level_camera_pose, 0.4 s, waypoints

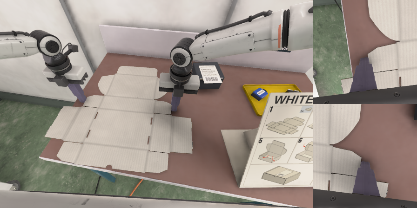R 75 482 341, 0 100 0, 99 0 -11, 0. L -324 482 388, 0 100 0, 99 0 -12, 0. Head 3 53. Camera 495, 0 80 60, 100 0 0
R519620335500600500599500489000 L419620347500600500599500488000 E500500

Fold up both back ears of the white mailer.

R517615335500600500599500489001 L421615347500600500599500488001
